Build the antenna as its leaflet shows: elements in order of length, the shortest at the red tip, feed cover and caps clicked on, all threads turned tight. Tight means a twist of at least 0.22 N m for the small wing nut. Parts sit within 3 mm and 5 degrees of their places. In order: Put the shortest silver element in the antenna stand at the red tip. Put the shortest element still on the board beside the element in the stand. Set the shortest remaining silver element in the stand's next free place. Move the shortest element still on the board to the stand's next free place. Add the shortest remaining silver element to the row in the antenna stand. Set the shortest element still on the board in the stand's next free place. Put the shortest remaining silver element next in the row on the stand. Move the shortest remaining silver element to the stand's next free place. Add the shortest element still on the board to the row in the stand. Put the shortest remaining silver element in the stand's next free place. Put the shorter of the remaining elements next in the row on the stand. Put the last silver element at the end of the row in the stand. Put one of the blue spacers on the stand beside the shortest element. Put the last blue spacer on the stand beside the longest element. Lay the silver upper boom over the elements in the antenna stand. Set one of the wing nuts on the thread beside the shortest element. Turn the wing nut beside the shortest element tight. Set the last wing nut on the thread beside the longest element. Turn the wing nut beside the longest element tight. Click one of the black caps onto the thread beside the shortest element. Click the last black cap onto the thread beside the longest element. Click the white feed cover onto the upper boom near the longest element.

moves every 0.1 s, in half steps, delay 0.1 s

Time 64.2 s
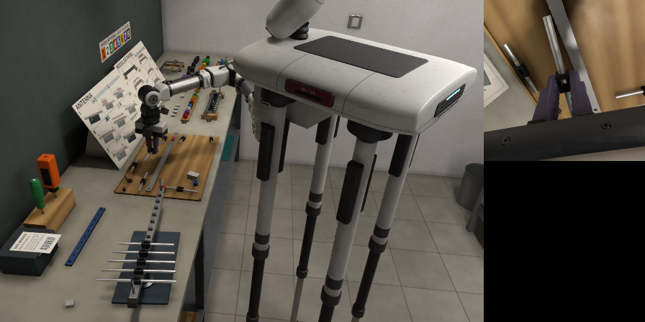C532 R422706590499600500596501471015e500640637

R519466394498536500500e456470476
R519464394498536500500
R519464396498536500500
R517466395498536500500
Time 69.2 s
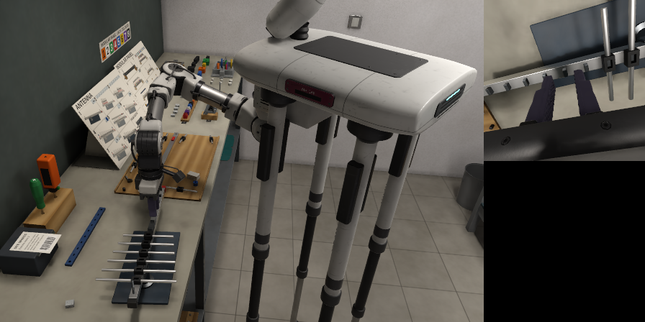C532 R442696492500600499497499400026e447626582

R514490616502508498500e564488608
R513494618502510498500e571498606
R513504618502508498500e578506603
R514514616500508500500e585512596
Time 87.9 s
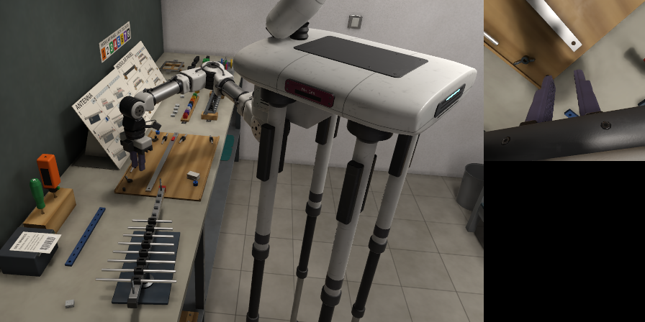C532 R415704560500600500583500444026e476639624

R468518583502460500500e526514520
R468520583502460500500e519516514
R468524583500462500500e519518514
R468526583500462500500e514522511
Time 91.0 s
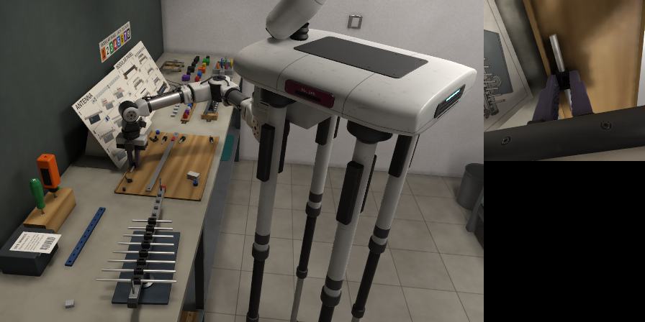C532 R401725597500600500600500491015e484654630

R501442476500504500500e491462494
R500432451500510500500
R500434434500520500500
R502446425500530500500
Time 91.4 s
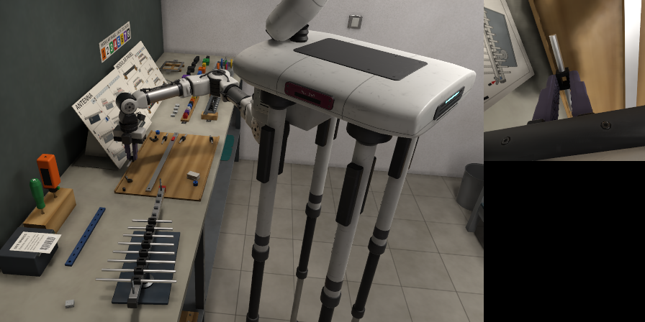C532 R401713590499600500599501487015e483648629

R505456421500538500500
R507458420498540500500e470472477
R511462421498538498500e471468475
R517468420498538500500
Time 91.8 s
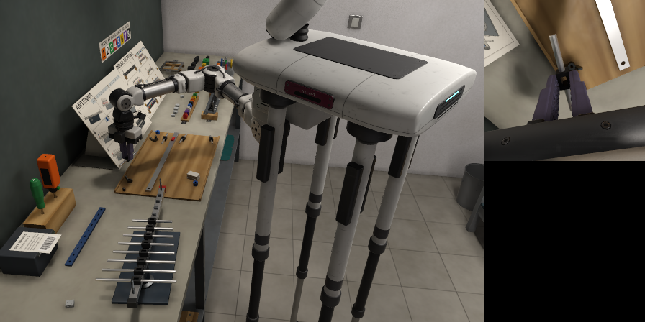C532 R402704574500600500592501461015e477642625

R524478417500538500500
R528480418500538500500
R534484419498538500500e475482474
R538486418498538500500e477478475
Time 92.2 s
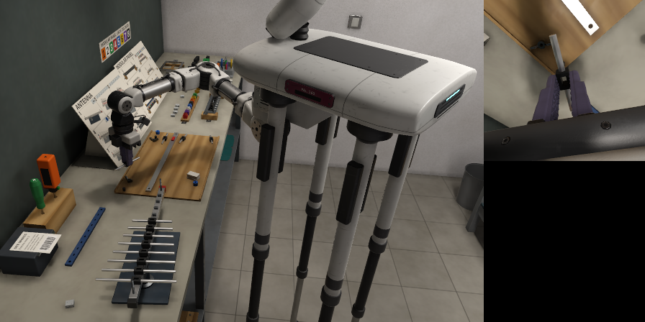C532 R407699556500600501578501438015e472638620

R540490421498538500500e475482472
R542494421500538500500e474484470
R544496421500540498500e472486467
R546496422498540498500e473484465
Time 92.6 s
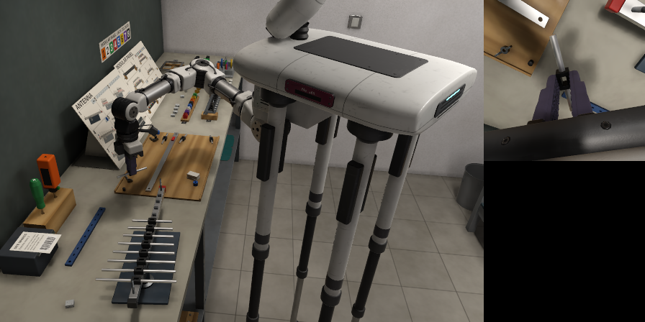C532 R415697540499600501558501419015e467634615

R545498424498538500500e473484463
R547500424500538500500e474482462
R547500424500538500500e471482455
R548500422498538500500e470484450
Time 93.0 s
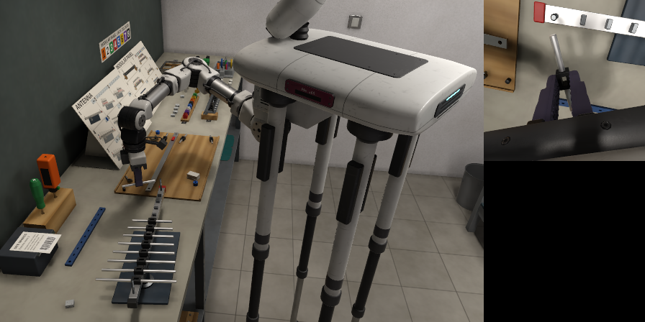C532 R424697524500600501533501406015e461630607

R548500422498538500500e470484449
R547500424498538500500e471486445
R547502424500530500500e470488440
R544504428500520500500e472490439
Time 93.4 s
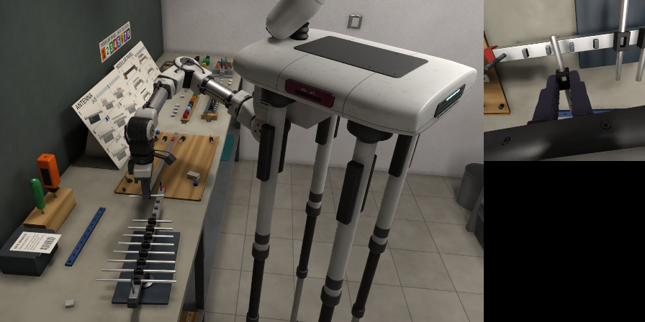C532 R434697507500600500507500400015e454626596

R534512448500510500500
R519518471
R507516487498502498500
hold
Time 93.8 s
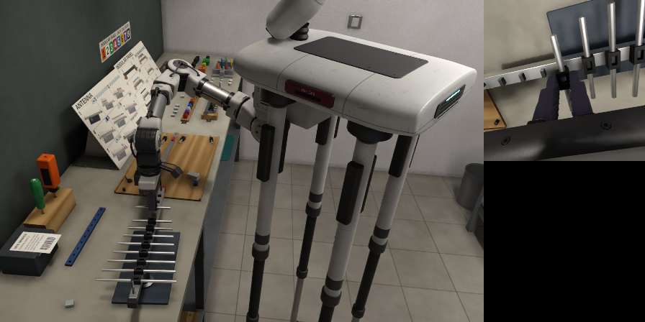C532 R439699498500600501501501400015e449626586

R500500500
hold
hold
hold
R500506500
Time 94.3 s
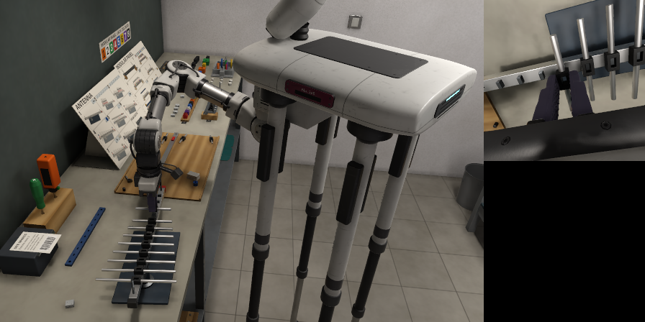C532 R439700498500600500500500400015e449627586

R500510500500500502500
R500516500
R500518500
R502522500
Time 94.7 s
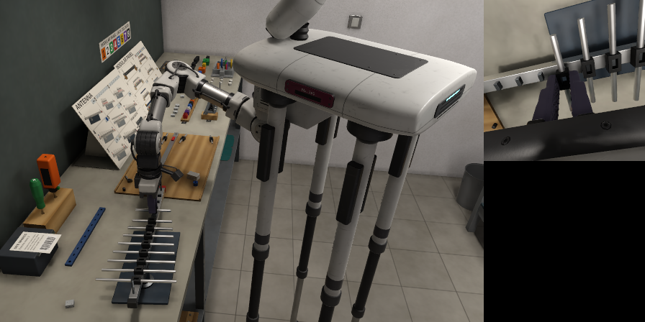C532 R439702498499600500500500400015e449627586

R502522500
hold
R498506500
hold
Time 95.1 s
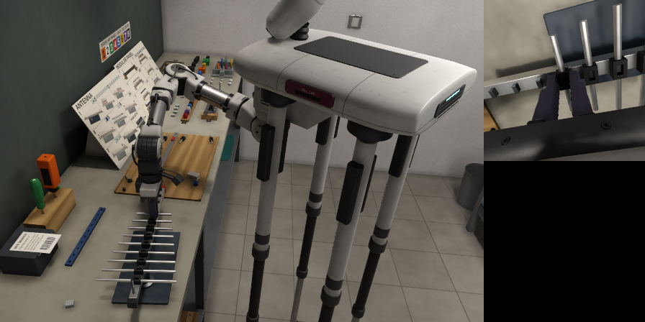C532 R440705498499600500500500400015e448629586

hold
R498504500500500500510
R498504500500500500507
hold
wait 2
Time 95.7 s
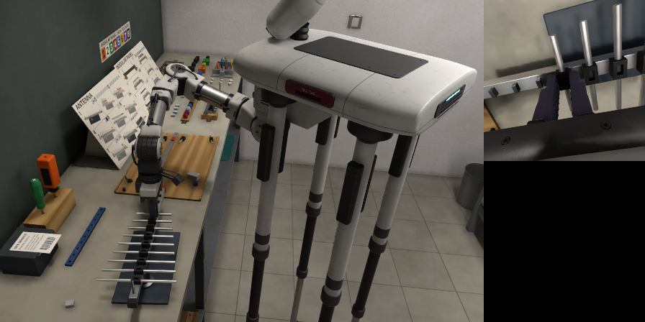C532 R440705498499600500500500400020e448629586

hold
R500490502
R499474504e507482506
R493464521e516476522
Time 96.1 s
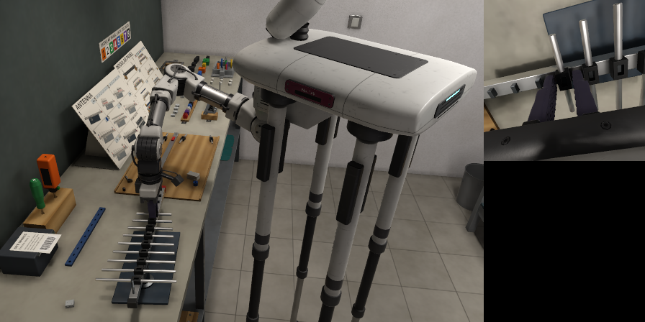C532 R439705498499600500500500400022e448629586

R485464552500502500500e528480549
R476476581500512500504e541488574
R470490600500524500500e551494585
R469502606500532500500e556498582
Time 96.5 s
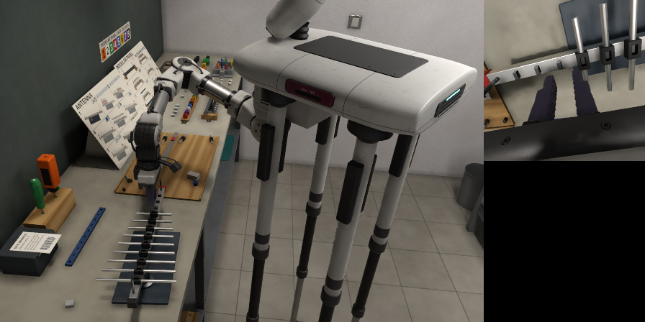C532 R437698507499600500497500400022e454625595

R469504606500536500500e559500578
R469504606500538500500e560500570
R468504608500538500500e562500565
R468506608500538500500e561498556
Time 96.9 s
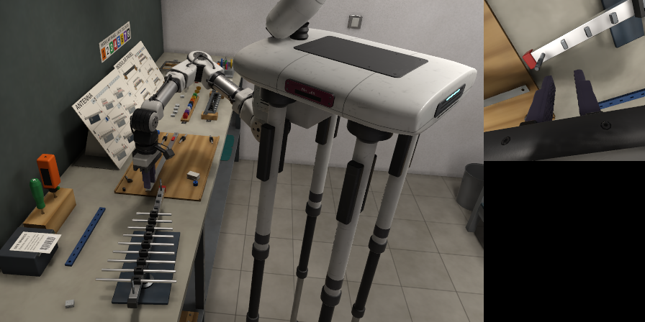C532 R431699529499600500472499404026e466625611

R468506608500538500500
R472506609502538500500
R474508609502538498500
R478508610500538500500e557502537
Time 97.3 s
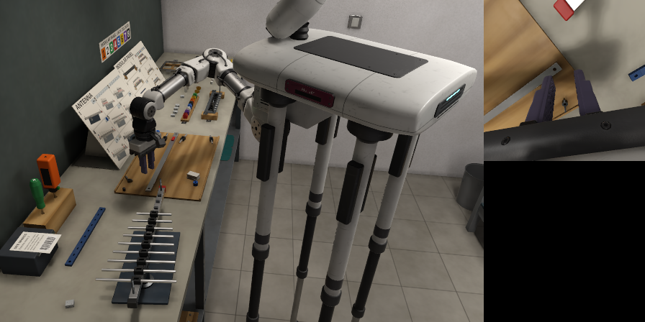C532 R425700552499600500447499415026e480626623

R480510610500538500500e556500533
R484510609500538500500e551502528
R486512610500538500500e551508528
R488514610500538500500e548508525
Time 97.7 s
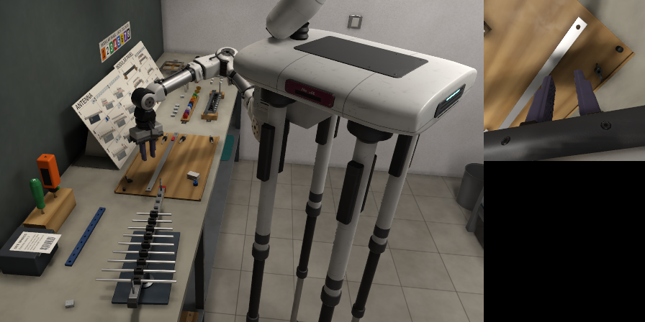C532 R421702575500600500426500433026e491627630

R490516610502538500500e543506520
R495516609502538500500
R497516610500538500500
R501518611500538500500
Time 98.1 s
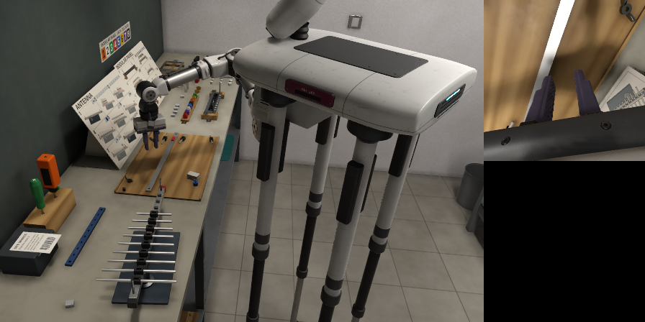C532 R420705598500600500410500456026e501629634

R501518609500538500500e534512514
R503518609500538500500e527510510
R503518609502538500500e521512509
R503520609502538500500e515516507
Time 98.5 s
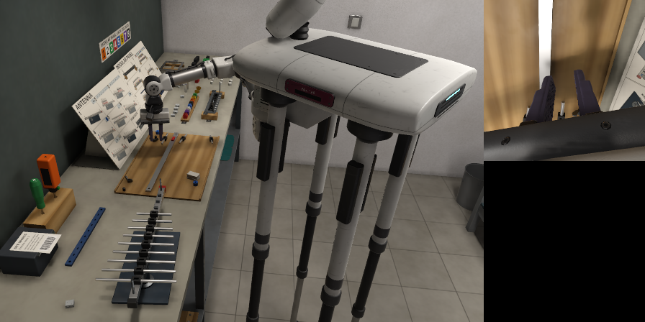C532 R421709621500600499402500482026e508632637

R502520611500536500500e509518506
R502522605500530500500e505522505
R502528595500520500500e499526504
R501534570502512500500e495526503
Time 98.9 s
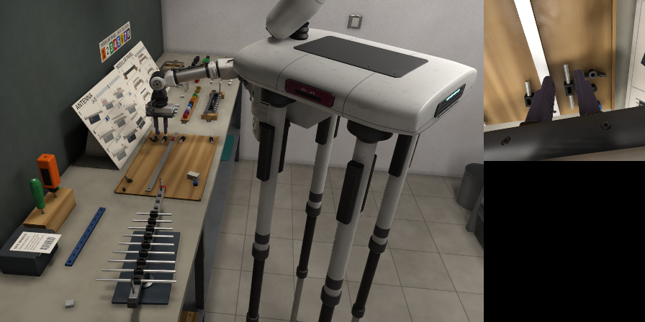C532 R422713644500600499400500507026e510636639

R500538539e493526503
R499530514e498516502
hold
hold
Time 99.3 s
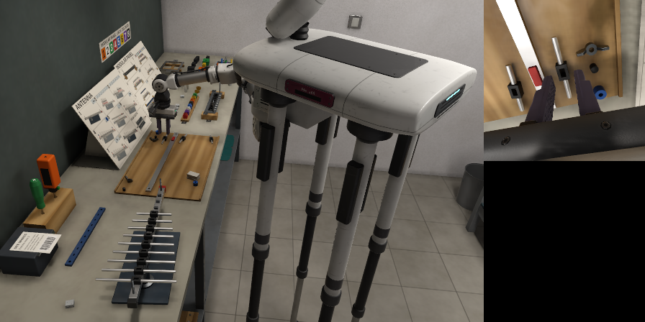C532 R422720654500600500401500513026e509641639

R500500498
hold
R500506500
R502520498
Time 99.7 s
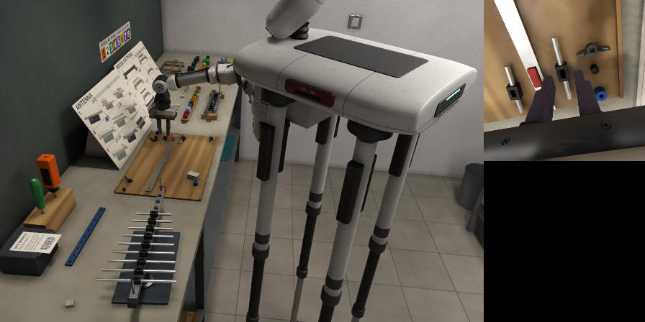C532 R422720653500600500401500512026e509641639

R502530498
R500532498
R500524500
hold
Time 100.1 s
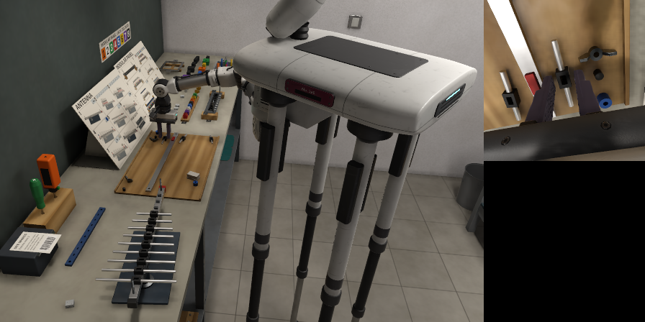C532 R422725653500600500401500512026e509644639

hold
R500500500500500500474
hold
hold
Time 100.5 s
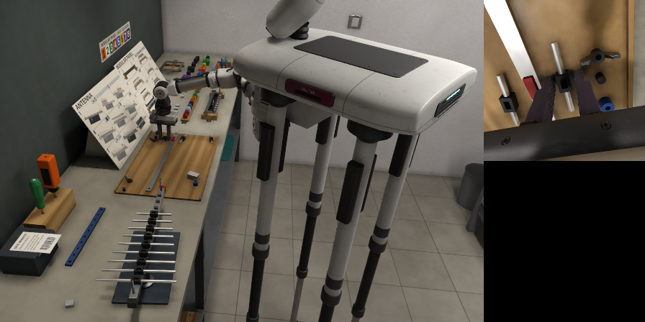C532 R422727653500600500401500513026e509645639

hold
hold
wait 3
R500482498
R501460496e502474498
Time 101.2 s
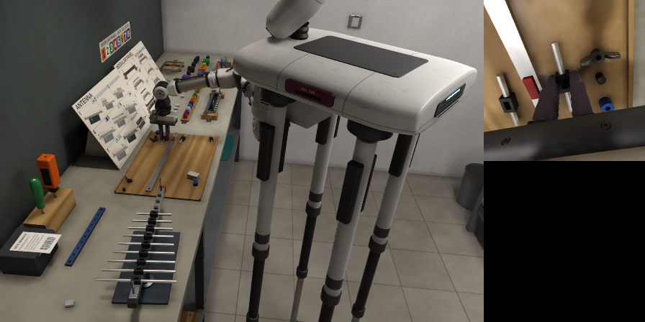C532 R422727653500600500401500512015e509645639

R502436482500498500500e507460497
R507426460500494500500e515454497
R511432433500482500500e519452496
R513446411498472500500e517458496
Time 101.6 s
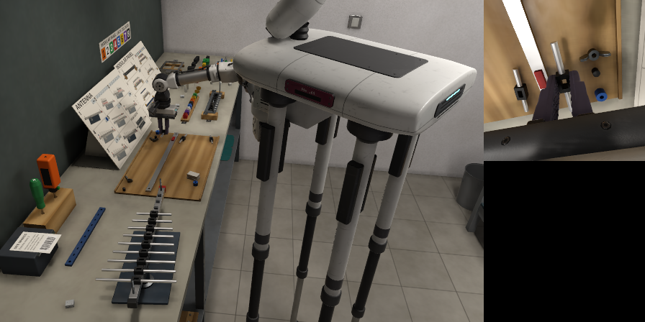C532 R423716649500600500401500511015e511638639

R514458399498466500500e513464495
R514464397498464500500
R515468395500462500500
R515468395500460500500
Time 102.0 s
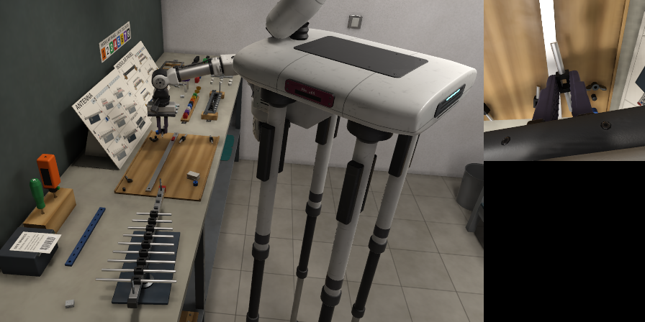C532 R425706630499600500401499488015e514630638

R515468395500460498500e490476492
R514466397498462498500e484474488
R514466397498462500500e480476488
R515468395498462500500e477502495
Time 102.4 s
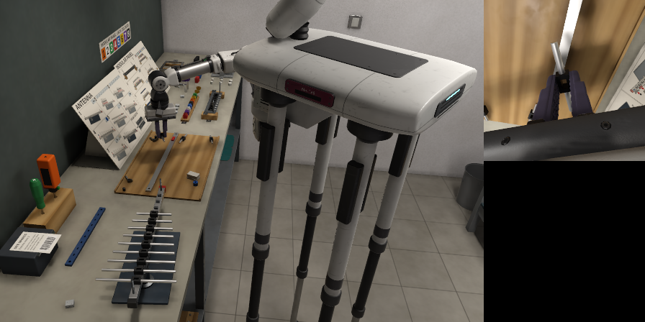C532 R428699608500600500408500461015e512625636

R515468395500462500500e466516497
R515470395500462500500e460512493
R515472395500462500500e454494484
R515476393500462500500e447488478
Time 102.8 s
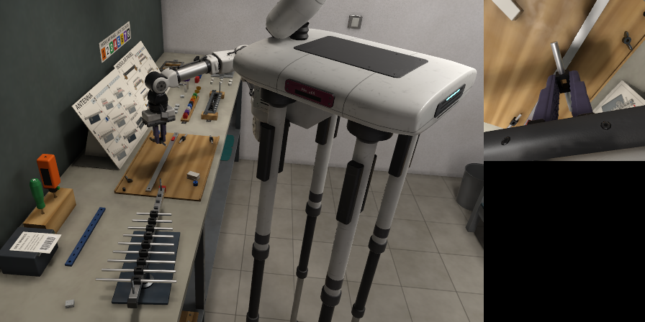C532 R430692586500600500422500437015e506625635

R515480393500462500500e444488476
R515484393498462500500e439490470
R515490393498462498500
R516494391500462500500
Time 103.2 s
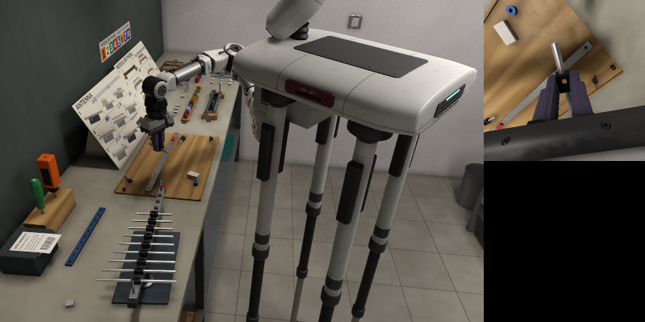C532 R433688563499600500443500418015e494623630

R516500391500462500500
R516508391500462500500
R513516392498462500500e421502438
R513522392498462500500
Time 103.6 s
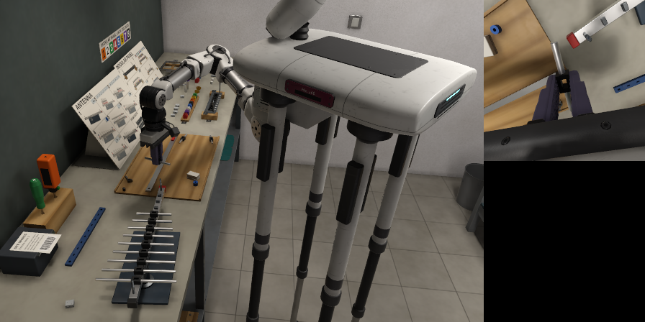C532 R436688541500600501467501406015e478623620

R515522393498462500500
R515526395500464500500
R513530403500474500500
R512534415500484500500e446510427
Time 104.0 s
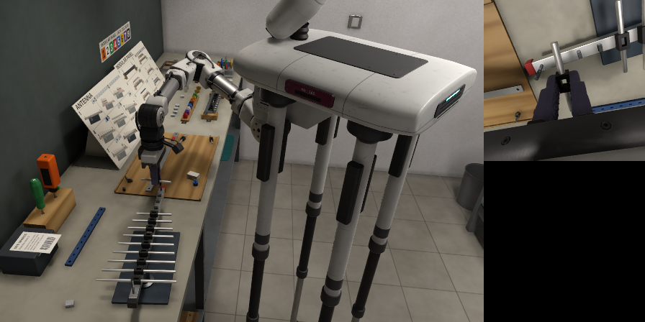C532 R438692518500600500494500400015e461625605

R508536446e466510450
R503536476e482512478
R501522494
hold
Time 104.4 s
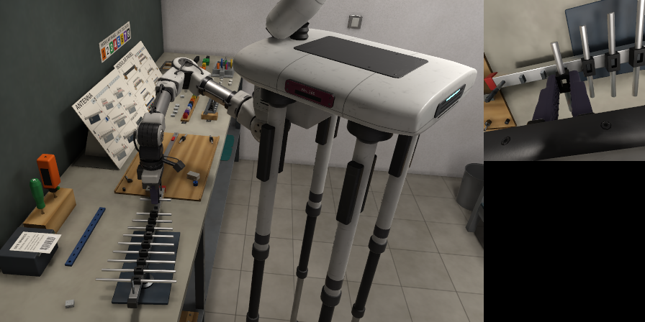C532 R440700506500600501501501400015e453627594

R500500500
hold
R500502500
R500508500498500500500
R500516500
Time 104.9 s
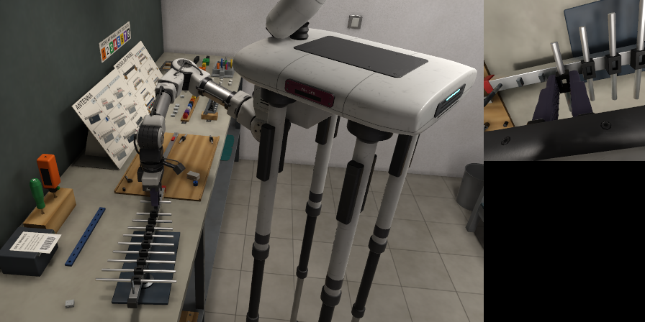C532 R440701506500600500501500400015e453628594

R500518500
R500518500
R500518500
R500516500
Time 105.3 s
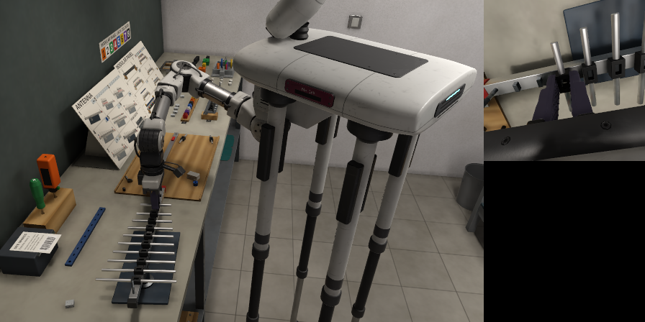C532 R440704506500600500501500400015e452630594

R500510500
R500504500
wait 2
R500502500500502500510
R500502500500502500507
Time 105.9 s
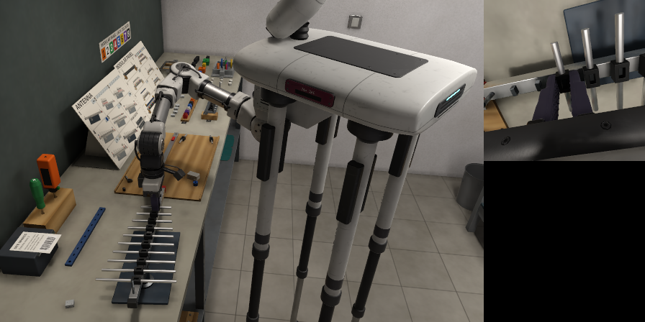C532 R440706506500600500501500400015e452631594

hold
hold
hold
hold
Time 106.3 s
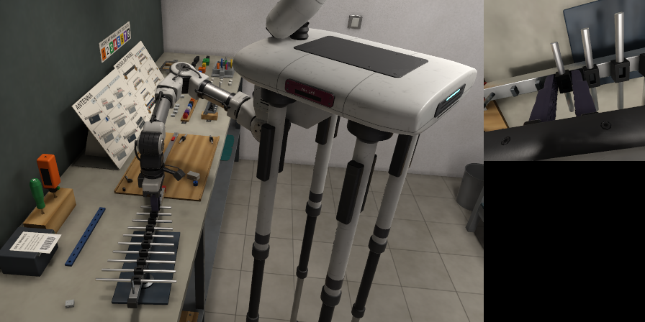C532 R440707506500600500500500400022e452631594

R500490500
R500474502
R503456515500498500500e517474516
R510440537e533466538
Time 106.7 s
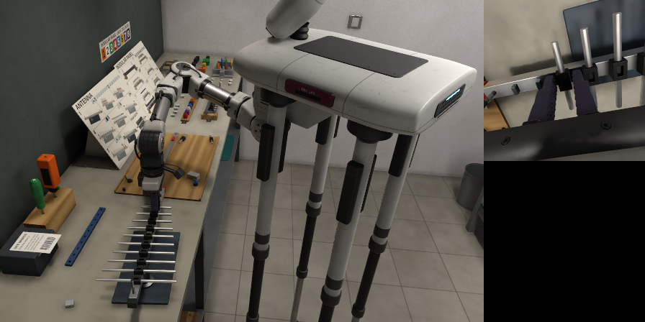C532 R440704506500600500500500400022e452630594

R519444563500492502504e550472562
R524464587500484500500e564488583
R527482602500476500500
R528490608500472500500
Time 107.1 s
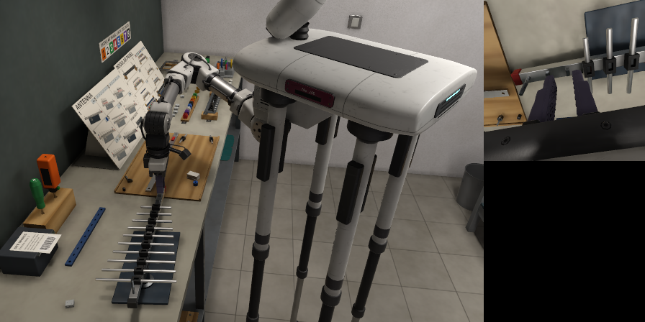C532 R444694518500600499506499400022e462625606

R526494608502470500500
R519496609502472500500e597520580
R513500609502472500500e603522574
R509506610502472498500e602530565
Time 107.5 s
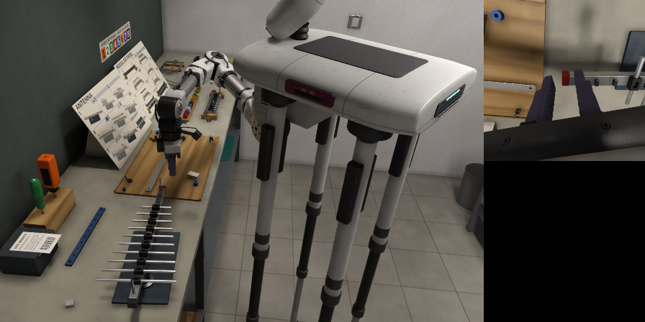C532 R449692540499600499526499404026e481629625

R505510610502470498500e601532555
R499512608500470500500e601534544
R497514610500472500500e599532536
R493516609502472500500
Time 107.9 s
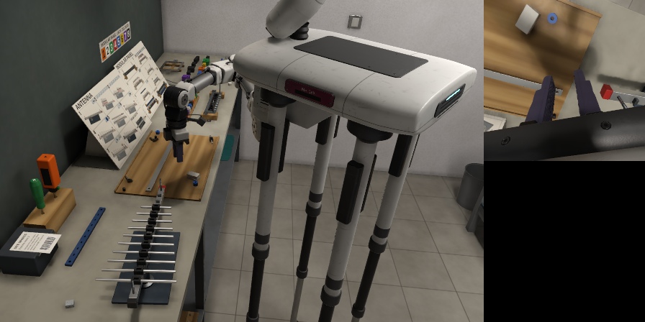C532 R451694563500600499546499411026e503636637

R491518609502472500500
R489520608502470500500
R487522608502470500500
R487522608502470500500e556520506
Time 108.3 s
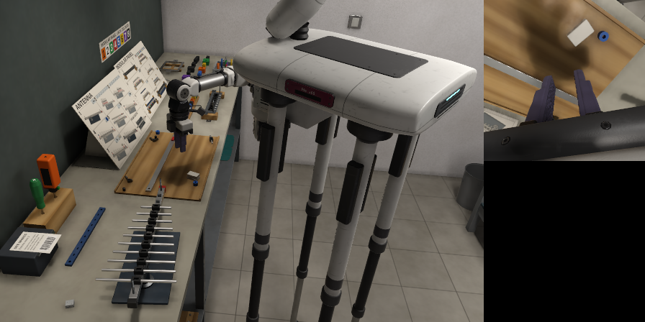C532 R449698586500600499563499422026e521643641

R487522608502472500500e545512502
R487520608502472500500e540516503
R485522607502470500500e531518501
R485522607502470500500e520514500
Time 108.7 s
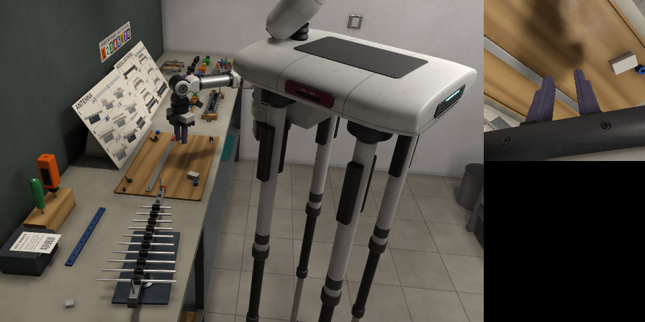C532 R447702608500600499578499437026e531647642

R485524607502472500500e515516499
R487520608502472500500e510510500
R487522608502470500500e502516500
R485518607502472502500e496508501
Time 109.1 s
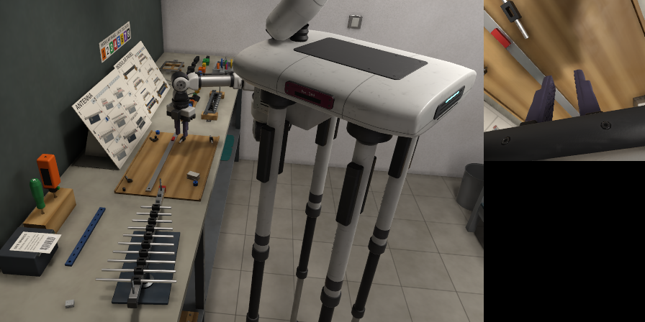C532 R445707630500600499589499454026e534651642

R487534597500476500500e492514500
R490548582500484500500
R492552556502492500500
R494546527
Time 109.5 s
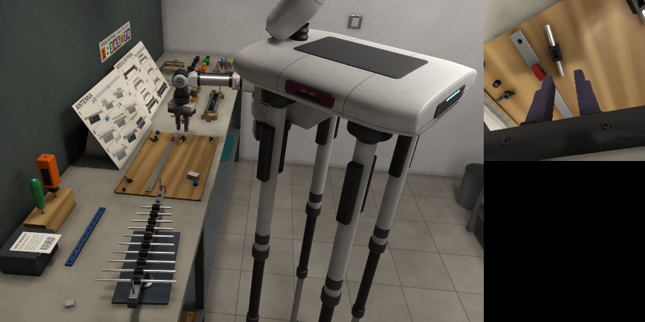C532 R443714651500600499595499470026e532654642

R496532509
R498516502
R500504500
hold
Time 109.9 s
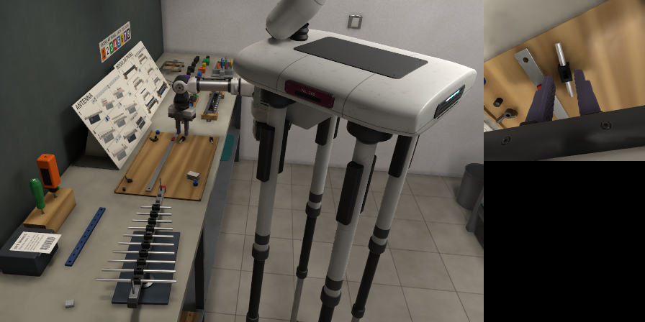C532 R442721655500600500596500471026e531658642

hold
R500512498500498500500
R502524498
R502530498
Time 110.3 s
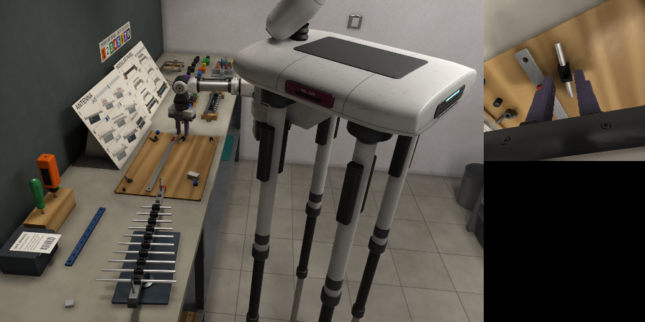C532 R442721654500600500596500471026e532658642

R500526498
R500516500
R500506500
R500502500
